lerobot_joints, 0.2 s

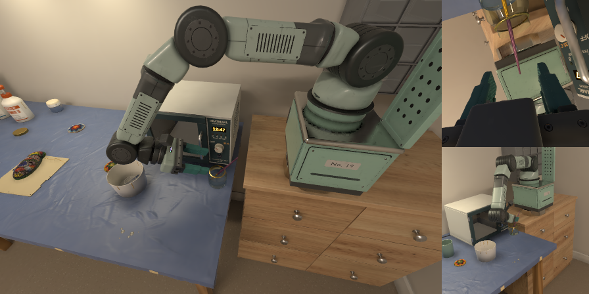R joints -17 76 7 67 -5 102 18, 357 111 140, -85 -32 -42, 25 -94 21, 59. Camera 224 492 556, 15 -73 -67, -98 -19 -1
{"j1.pos": -17.2, "j2.pos": 76.3, "j3.pos": 7.4, "j4.pos": 67.4, "j5.pos": -4.7, "j6.pos": 101.9, "j7.pos": 18.1, "grip.pos": 62}

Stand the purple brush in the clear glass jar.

{"j1.pos": -17.4, "j2.pos": 76.7, "j3.pos": 7.4, "j4.pos": 62.4, "j5.pos": -4.6, "j6.pos": 106.8, "j7.pos": 17.9, "grip.pos": 98}
